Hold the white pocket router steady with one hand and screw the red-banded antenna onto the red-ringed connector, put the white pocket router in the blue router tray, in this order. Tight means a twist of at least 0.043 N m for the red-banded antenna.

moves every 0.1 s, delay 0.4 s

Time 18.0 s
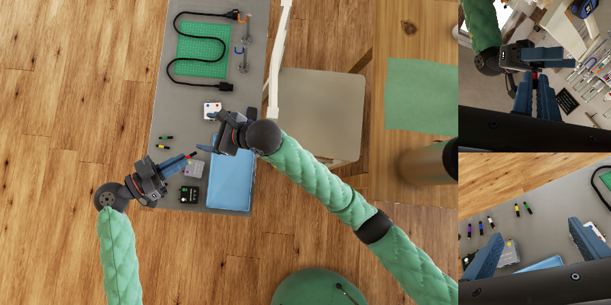C581 R481716305429566525534501594086e612741230 L470703283587508549455553572007e452696131

R501512510500519500500e503481519 L501498499454497473500
R501511510500519500500e507469529 L501498499454496474500
R502511511500519499500e508457537 L501498499454496474500
R504509511500519500500e503452535 L502498499454496474500
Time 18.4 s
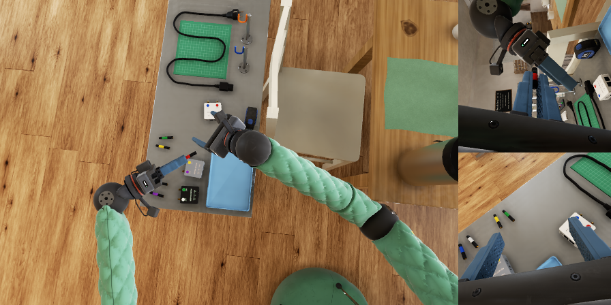C581 R481723310442567546563501578086e617737237 L470703283587507549488599506007e448688131

R505511511499519500500e495455528 L501498499454496473500e508503512
R505510511499519500500e487461519 L501499499454496473500
R505510511499519499500e480469512 L501500499455496474500e510506512
R506508511499519499500e476474506 L501497499454496474500
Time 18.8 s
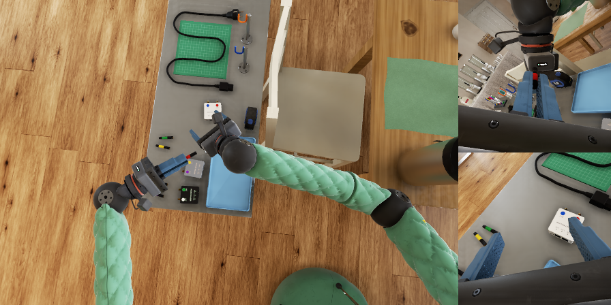C581 R481728315458567561582500557086e623721250 L470703283587507548526577442007e446681131

R506508510499519499500e473479501 L501499498454496474500
R506508511500518500500e471483498 L501497499454496473500
R506507509500516500500e472488495 L501498499455496473500
R506507507499514499500e474488495 L501498499454496473500e510508512
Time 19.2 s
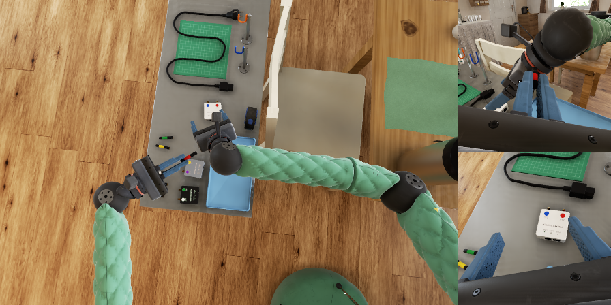C581 R483734320477567570595500531086e619707258 L470703283587508549548509413007e447682131

R505507509499509499500e479485498 L501499499453496473500
R504508509500504500500e485487500 L505497499459498476500
R502504505 L507495499477500486500
L507496500493501495500
